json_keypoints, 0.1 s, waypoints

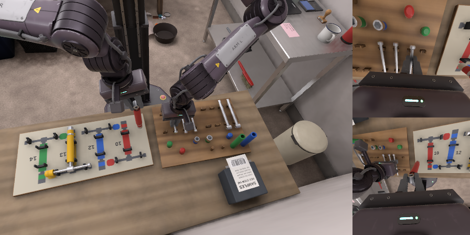R 438 -40 1022, 0 24 -97, 0 -97 -24, 17. L 439 94 855, 0 -4 -100, -3 -100 4, 7. Base. Camera 754 -50 1522, -44 21 -87, 23 97 11
{"right": {"points": [438.1, -68.6, 1138.8, 437.6, -22.3, 1026.5, 437.5, -58.3, 1017.8]}, "left": {"points": [438.6, 98.7, 975.3, 438.3, 80.4, 856.0, 439.0, 107.1, 854.9]}, "base": [0.0, 0.0, 0.000]}

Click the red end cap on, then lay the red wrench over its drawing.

{"right": {"points": [438.2, -69.7, 1139.3, 437.7, -30.1, 1025.6, 437.6, -49.5, 1020.6]}, "left": {"points": [454.4, 109.0, 995.6, 453.2, 70.3, 881.5, 453.7, 90.0, 876.6]}, "base": [-0.5, 0.2, 0.000]}
